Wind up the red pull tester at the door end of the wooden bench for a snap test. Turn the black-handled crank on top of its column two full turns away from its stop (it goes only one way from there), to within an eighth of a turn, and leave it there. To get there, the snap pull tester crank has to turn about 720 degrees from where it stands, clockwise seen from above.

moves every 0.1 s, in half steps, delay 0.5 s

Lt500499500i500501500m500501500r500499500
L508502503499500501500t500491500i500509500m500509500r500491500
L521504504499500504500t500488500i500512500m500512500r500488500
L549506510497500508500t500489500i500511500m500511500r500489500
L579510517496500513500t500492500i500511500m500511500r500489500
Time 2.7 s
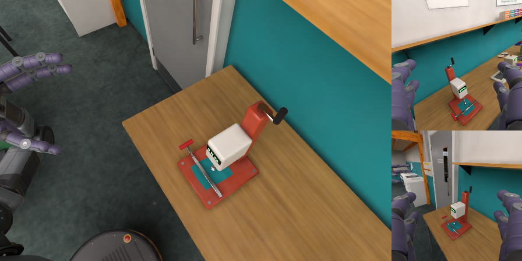C564 R519599199508507599600495493151t522413676i522587676m478587676r478413676e506700126 L432599313600507502500525403151t522588676i522412676m478412676r478588676e358697337

L596512520496500516500t500495500i500511500m500511500r500489500
L600512522494500517500t500495500i500511500m500511500r500489500
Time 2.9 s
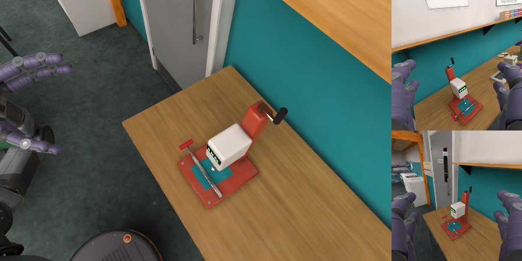C564 R519599199508507599600495493151t522413676i522587676m478587676r478413676e506700126 L432599314600507502500525403151t522587676i522413676m478413676r478587676e358697337

L593512520496498516500t500494500i500511500m500511500r500489500
L582510517496498513500t500493500i500511500m500511500r500489500e477430514
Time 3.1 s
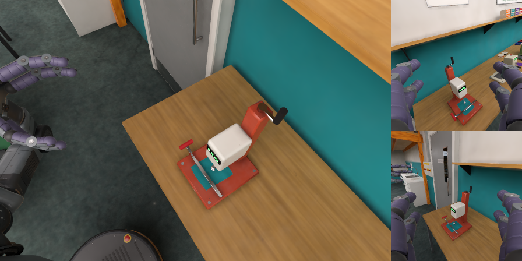C564 R519599199508507599600495493151t522413676i522587676m478587676r478413676e506700126 L436599314600509501499524403136t522578676i522422676m478422676r478578676e357696337

L573508515496500510500t500492500i500511500m500511500r500489500e489436511
L566506516496500510500t500492500i500512500m500512500r500488500e500444511
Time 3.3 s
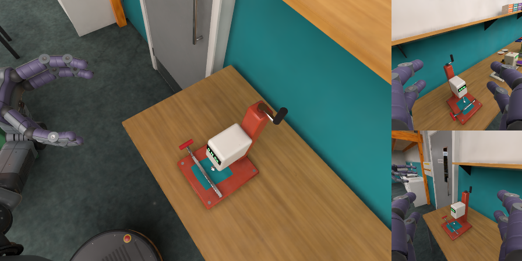C564 R519599199508507599600495492151t522413676i522587676m478587676r478413676e506700126 L445601316599515501498522402126t522573676i522428676m478428676r478572676e355692339

L559506517497500508500t500491500i500512500m500512500r500488500e537470514
L556506515497500508500t500491500i500511500m500511500r500489500e576496517
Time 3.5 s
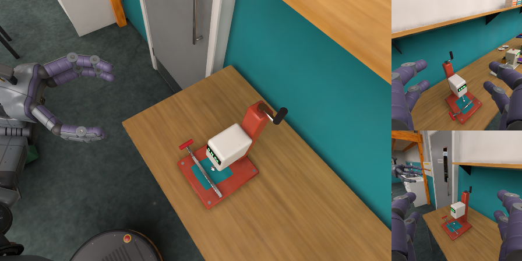C564 R519599199508507599600495492151t522413676i522587676m478587676r478413676e506700126 L457602319598522501497520402116t522570676i522435676m478435676r478565676e351685341

L568506515496500510500t500491500i500505500m500505500r500495500e596502518
L585508518496500513500t500491500i500504500m500504500r500496500e603490513
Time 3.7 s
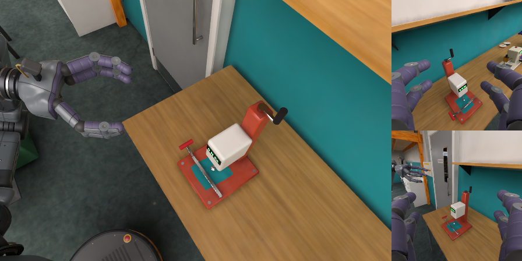C564 R519599199508507599600495492151t522413676i522587676m478587676r478413676e506700126 L465604321596527501496518402105t522565676i522442676m478442676r478558676e348676342

L597512519496500516500t500490500e603480508
L600512519496498516500t500494499i500513498m500513498r500487498e602474501
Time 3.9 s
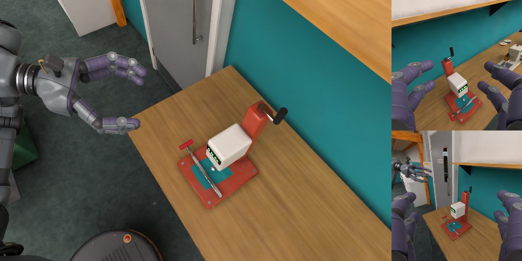C564 R519599199508507599600495492151t522413676i522587676m478587676r478413676e506700126 L472605323595531501496517401093t522560676i522448676m478448676r478552676e347669344

L599512520496498516500t500498500i500501500m500501500r500499500
L600512522496498516500t500498500
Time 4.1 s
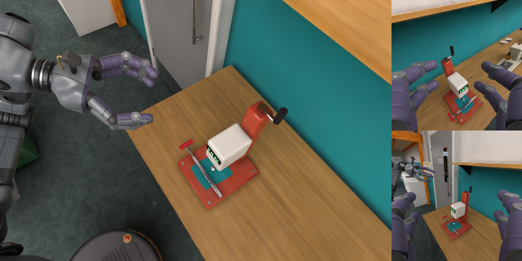C564 R519599199508507599600495492151t522413676i522587676m478587676r478413676e506700126 L478605324594534500495515401080t522554676i522455676m478455676r478545676e355669346

L600514522496498516500
L600516522494498517500
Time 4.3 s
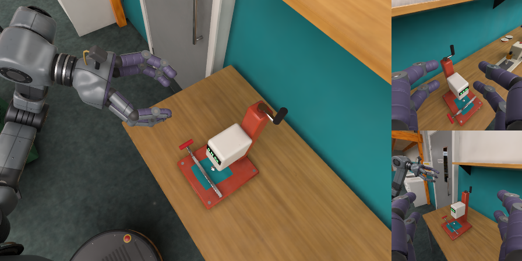C564 R519599199508507599600495492151t522413676i522587676m478587676r478413676e506700126 L485606326592538500494513401075t522550676i522456676m478456676r478544676e367668347

L600516522494498517500
L599518520496498516500
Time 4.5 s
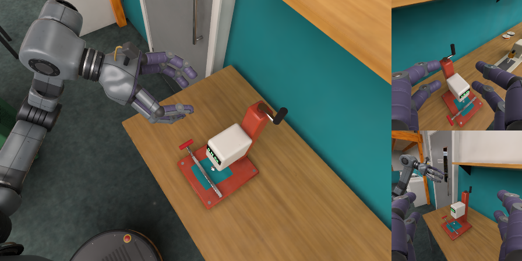C564 R519599199508507599600495492151t522413676i522587676m478587676r478413676e506700126 L496608328590544499494511401067t522545676i522459676m478459676r478541676e378665347

L592520519496498513500
L582522515496498513500
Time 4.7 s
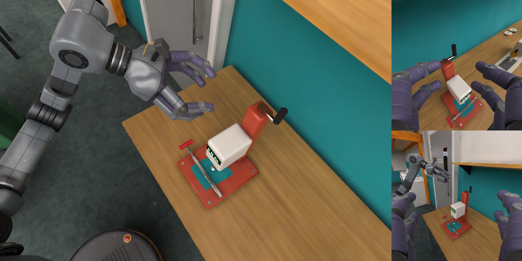C564 R519599199508507599600495492151t522413676i522587676m478587676r478413676e506700126 L510610331586551498493508401066t522544676i522459676m478459676r478541676e388662346

L565522512497498508500
L541516507499498504500
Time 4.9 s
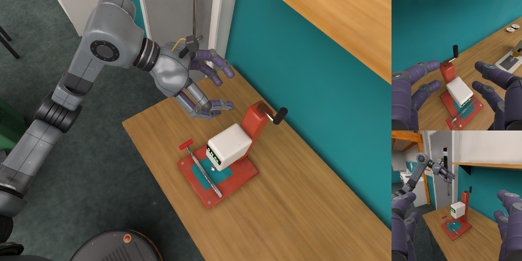C564 R519599199508507599600495492151t522413676i522587676m478587676r478413676e506700126 L521612333582557497493505400066t522543676i522458676m478458676r478542676e398658344

L520510506499498501500
L506504503
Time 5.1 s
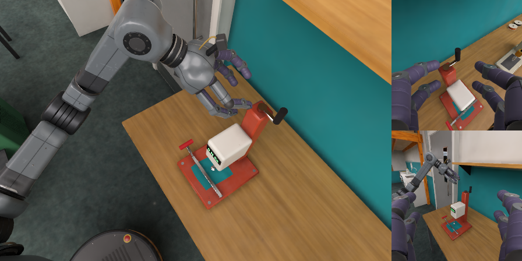C564 R519599199508507599600495492151t522413676i522587676m478587676r478413676e506700126 L532615335578562496493503400066t522543676i522458676m478458676r478542676e407653341

L500500500500500500500
hold
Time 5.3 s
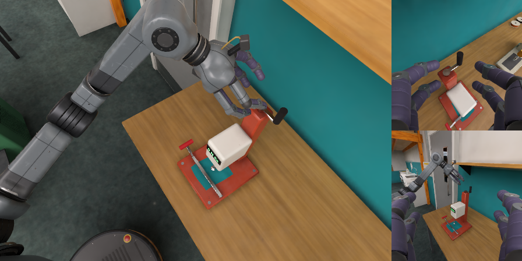C564 R519599199508507599600495492151t522413676i522587676m478587676r478413676e506700126 L540617336575566495493501400066t522543676i522458676m478458676r478542676e414649337

hold
L510508496t500492500i500508500m500508500r500492500
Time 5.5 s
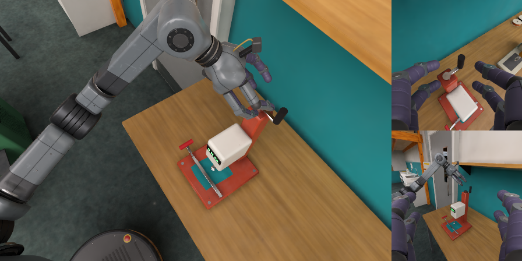C564 R519599199508507599600495493151t522413676i522587676m478587676r478413676e506700126 L544619337573568495493500400066t522543676i522458676m478458676r478542676e418647334

L520518492t500488500i500512500m500512500r500488500
L533532487t500488500i500512500m500512500r500488500
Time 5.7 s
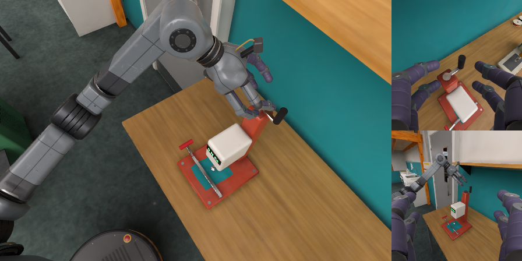C564 R519599199508507599600495493151t522413676i522587676m478587676r478413676e506700126 L544620337574568495493500400066t522543676i522458676m478458676r478542676e418647334

L541540485t500498499i500502499m500502499r500498499
L547544485t500495498i500507498m500507498r500493498
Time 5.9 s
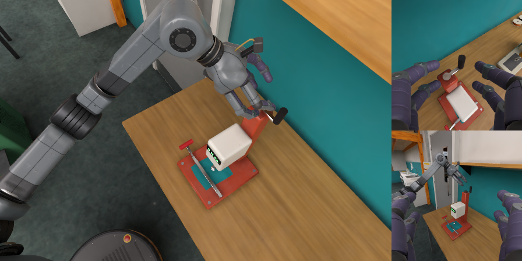C564 R519599199508507599600495493151t522413676i522587676m478587676r478413676e506700126 L544619337573568495493500400066t522543676i522458676m478458676r478542676e419647334

L544540488t500496500i500504500m500504500r500496500
L537534492500500497500t500496501
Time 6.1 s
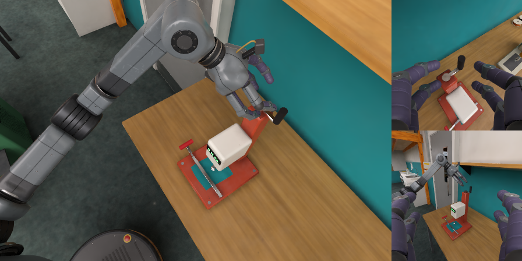C564 R519599199508507599600495493151t522413676i522587676m478587676r478413676e506700126 L545620336573568495493500400063t522541676i522459676m478459676r478541676e419647334

L528528495t500497501i500503501m500503501r500497501
L518520499t500496500i500504500m500504500r500496500
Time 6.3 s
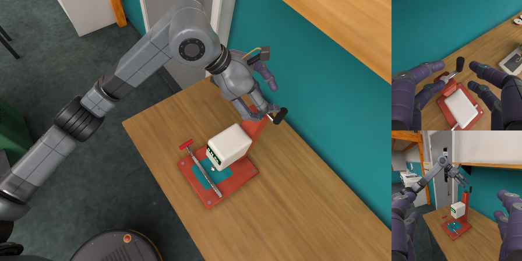C564 R519599199508507599600495493151t522413676i522587676m478587676r478413676e506700126 L548623335573568495493500400046t522532676i522467676m478467676r478532676e420648333

L511510500t500495500i500505500m500505500r500495500
L504504499t500495500i500505500m500505500r500495500
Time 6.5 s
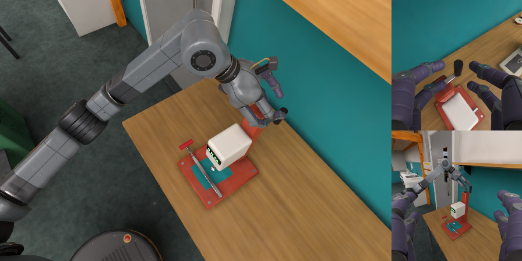C564 R519599199508507599600495493151t522413676i522587676m478587676r478413676e506700126 L555629333573568495493500400041t522530675i522470675m478470675r478530675e423650332

Lt500495500i500505500m500505500r500495500
Lt500495500i500505500m500505500r500495500
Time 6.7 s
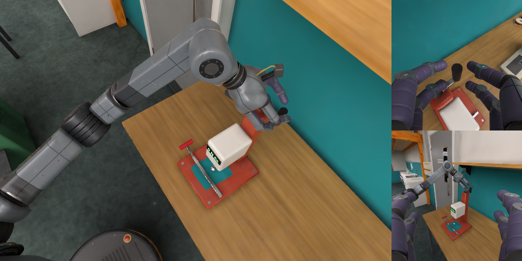C564 R519599199508507599600495493151t522413676i522587676m478587676r478413676e506700126 L559633332574567495493500400036t522528676i522472676m478472676r478528676e425651330

Lt500495500i500505500m500505500r500495500
Lt500495500i500505500m500505500r500495500
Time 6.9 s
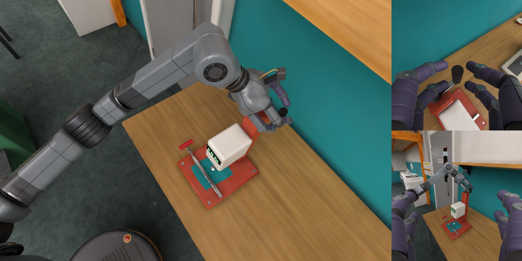C564 R519599199508507599600495493151t522413676i522587676m478587676r478413676e506700126 L560635332574567495493500400033t522526676i522474676m478474676r478526676e426652330

Lt500495500i500505500m500505500r500495500
Lt500495500i500505500m500505500r500495500
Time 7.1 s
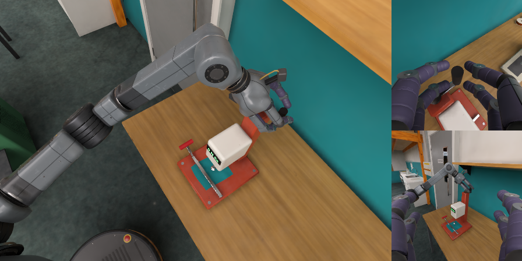C564 R519599199508507599600495493151t522413676i522587676m478587676r478413676e506700126 L561635332574567495493500400025t522522676i522478676m478478676r478522676e426652329

Lt500495500i500505500m500505500r500495500
Lt500499500i500505500m500505500r500495500
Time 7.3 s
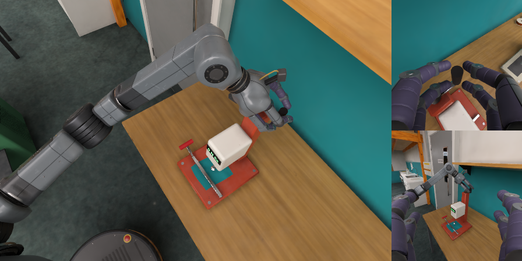C564 R519599199508507599600495493151t522413676i522587676m478587676r478413676e506700126 L561635332574567495493500400019t522519676i522480676m478480676r478519676e426652330

Lt500501500i500505500m500502500r500495500
Lt500498499i500502499m500502499r500498499
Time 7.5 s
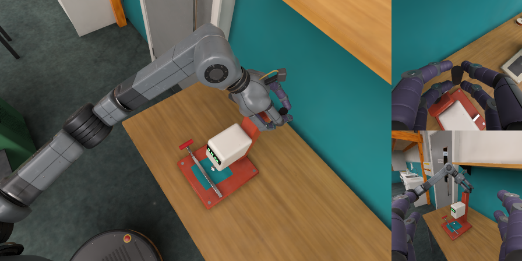C564 R519599199508507599600495493151t522413676i522587676m478587676r478413676e506700126 L561635332574567495493500400013t522516676i522483676m478483676r478517676e426652330

Lt500493498i500506497m500506497r500494497
L500500500t500493498m500506497r500493497
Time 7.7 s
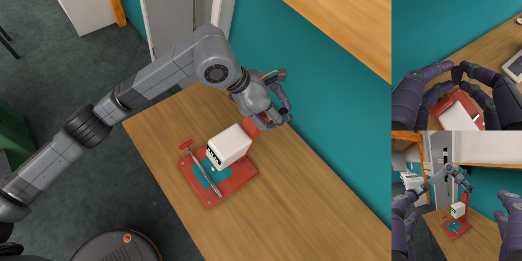C564 R519599199508507599600495493151t522413676i522587676m478587676r478413676e506700126 L561635332574567495493500400008t522513676i522486676m478486676r478514676e426652330

L493500496t500499500i500502500m500502500r500498500e497508503
L479500490t500503500i500499501m500499501r500501501e490514510
L456500487e476522521
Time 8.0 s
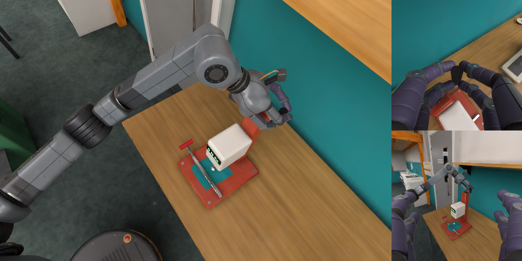C564 R519599199508507599600495493151t522413676i522587676m478587676r478413676e506700126 L561635332574567495493500400006t522513676i522488676m478487676r478512676e426652330

L435498488
L426496502
L429498519
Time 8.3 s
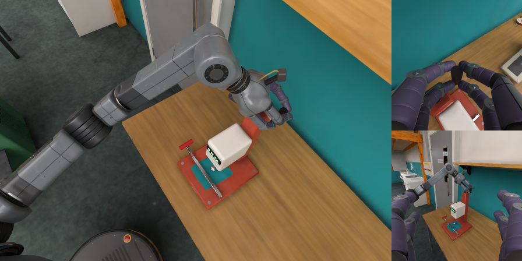C564 R519599199508507599600495493151t522413676i522587676m478587676r478413676e506700126 L561635332574567495493500400004t522512676i522489676m478488676r478512676e426652329

L439500538t500496499i500505498
L447500555t500493498
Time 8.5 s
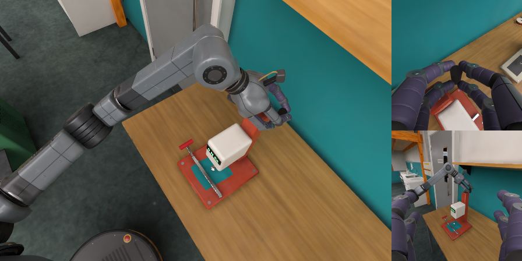C564 R519599199508507599600495493151t522413676i522587676m478587676r478413676e506700126 L559635331574567495493500400006t522513676i522487677m478487677r478511676e425654330

L463502570t500489497i500504498
L481502583t500485496i500502499
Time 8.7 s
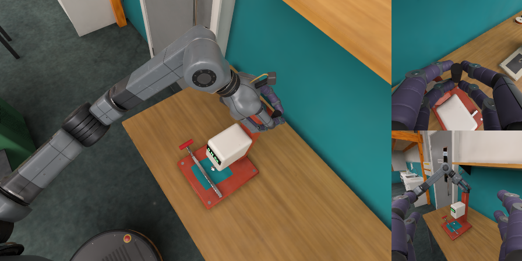C564 R519599199508507599600495493151t522413676i522587676m478587676r478413676e506700126 L553635330574567495493500400012t522516677i522484678m478487677r478513677e421657333

R501500507 L504504589t500482495i500499500
L526504584t500483495
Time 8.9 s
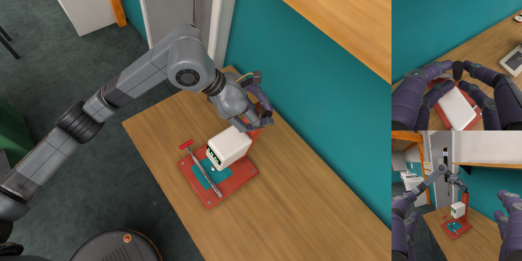C564 R519599199508507599600495493151t522413676i522587676m478587676r478413676e506700126 L546635331574567495493501400017t522520678i522484678m478487677r478513677e415659337

L549504567t500484494r500506503
L559502551t499485494r500512505
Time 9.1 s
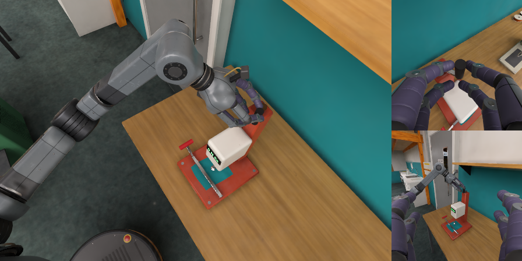C564 R519599198508507599600495493151t522413676i522587676m478587676r478413676e506700126 L540635334574567495492501400019t522525679i522487677m478487677r478513677e411660339

L569500533t499487494r500517507
R501500499 L575500519m500502499r500520508
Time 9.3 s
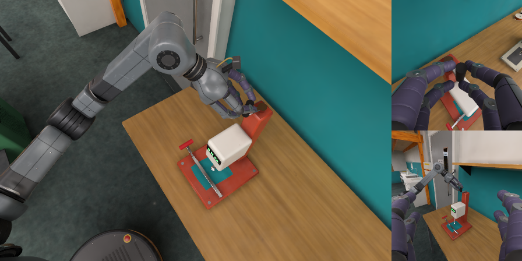C564 R518599198508507599600495493151t522413676i522587676m478587676r478413676e506700126 L536634342574567494492501400015t522523679i522489676m478487677r478512676e408660340

L576500501r500522508
L575500488i500504499r500524509
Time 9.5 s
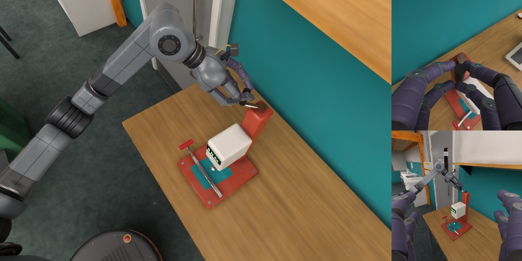C564 R518598200508507599600495493151t522413676i522587676m478587676r478413676e506700126 L537635351574567495492500400011t522519678i522488676m478486677r478504673e409658340

L567502471t500494497r500508502
L555502454t500496499i500501500r500495499
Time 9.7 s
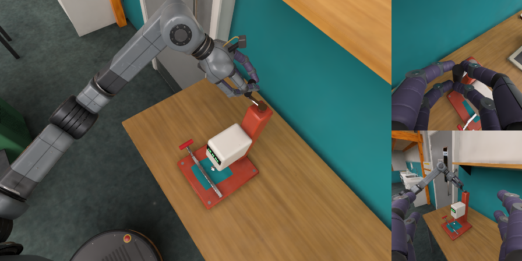C564 R519599199508507599600495493151t522413676i522587676m478587676r478413676e506700126 L543635357573568494492500400009t522515677i522487677m478485677r478501671e414654337

L541502439t500499500m500505499r500491497
L527502428t500501501m500509498
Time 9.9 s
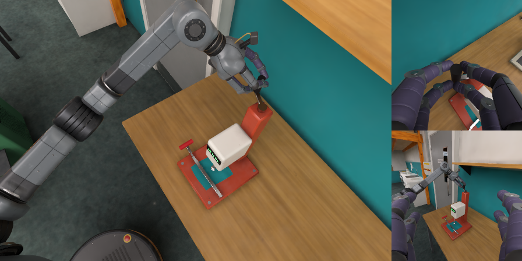C564 R518599199508507599600495492151t522413676i522587676m478587676r478413676e506700126 L550635359573568494492500400010t522514676i522484678m478485677r478502672e420650333

L506500424t501503502m500512497e504528504
L488498425t501504502m500514496
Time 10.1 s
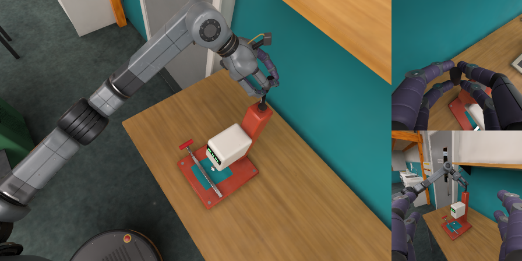C564 R519599199508507599600495492151t522413676i522587676m478587676r478413676e506700126 L556635358573568494492500400004t522509674i522486677m478485677r478517678e426646329

L468498433t501505502i500503499m500513496r500499500
L452496440t500505501i500504498m500511496
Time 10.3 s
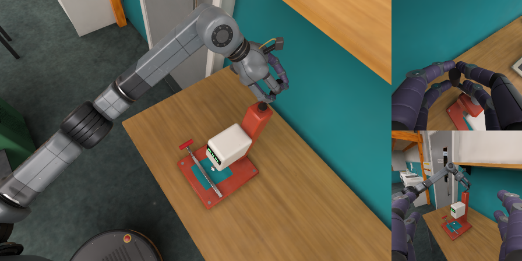C564 R519599199508507599600495493151t522413676i522587676m478587676r478413676e506700126 L564635354573568495493500400000t522506673i522488677m478480678r478521679e430644325

L439498456m500509496
L432498471t499502500i500505498
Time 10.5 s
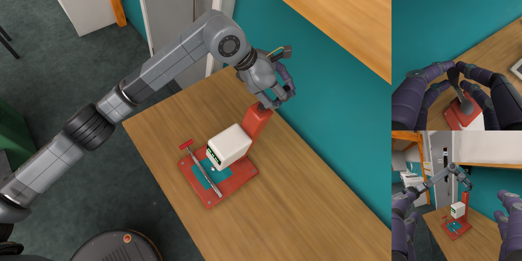C564 R519599200508507599600495493151t522413676i522587676m478587676r478413676e506700126 L567635347574567495493500400001t522507673i522487677m478479679r478515677e431645324

L429500491i500505498
L429498511i500507498m500502500
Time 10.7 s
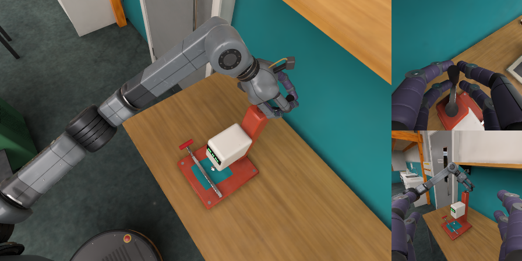C564 R519599199508507599600495493151t522413676i522587676m478587676r478413676e506700126 L567635339574567496493501400005t522509675i522485678m478483678r478514677e430649326

L433498529i500508497m500496502
L442498546t500496499m500494503
